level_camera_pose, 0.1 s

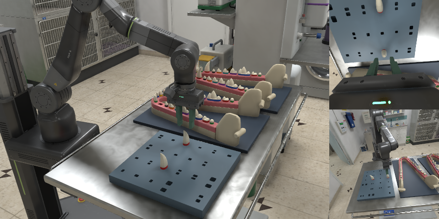R 47 522 924, 0 100 0, -86 0 52, 33. Base. Camera 1494, -2 45 89, 100 5 0
R512631481500600500414500552033 B500500500

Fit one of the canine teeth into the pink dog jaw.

R512632481500600500414500551033
